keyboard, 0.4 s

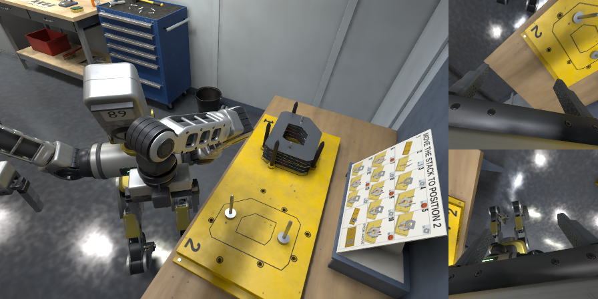R -442 483 289, 0 100 0, -98 0 -19, 110. L -104 484 296, 0 100 0, 98 0 19, 110. Base. Camera 814, 3 70 71, 100 -4 0

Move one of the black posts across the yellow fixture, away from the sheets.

B 0 0 13.9
